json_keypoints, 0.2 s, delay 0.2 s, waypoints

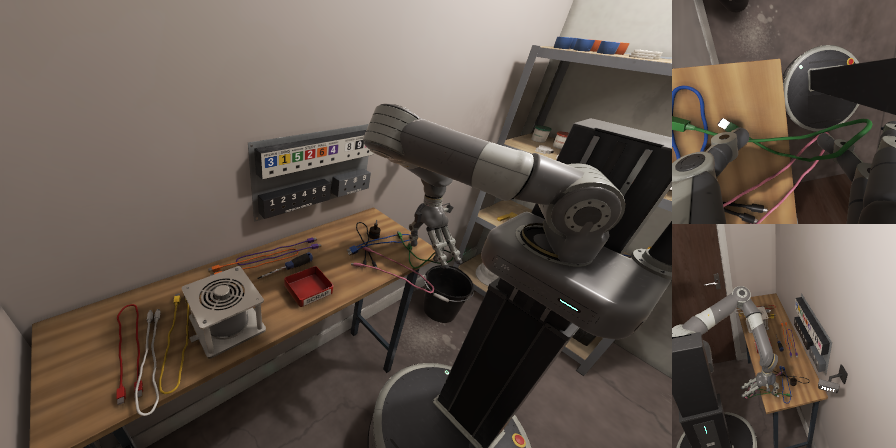R -69 -367 875, 2 13 -99, 16 98 13, 93, tips 0 -60 177, 30 124 157, 0 56 178, -30 124 157. Base. Camera 784 146 1562, -53 -64 -55, -80 60 7
{"arm": {"points": [-70.6, -382.4, 994.2, -77.4, -422.2, 867.9, -59.8, -311.9, 882.5], "thumb": [0.0, -59.8, 177.2], "index": [30.3, 124.3, 157.4], "middle": [0.0, 56.1, 177.8], "ring": [-30.3, 124.4, 157.4]}, "base": [0.0, 0.0, 0.000]}

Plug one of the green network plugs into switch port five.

{"arm": {"points": [-70.1, -394.4, 994.8, -75.5, -430.3, 866.7, -57.6, -317.9, 886.6], "thumb": [0.0, -60.6, 176.2], "index": [30.3, 124.7, 157.2], "middle": [0.0, 57.7, 178.0], "ring": [-30.3, 124.7, 157.2]}, "base": [0.3, 0.0, 0.000]}
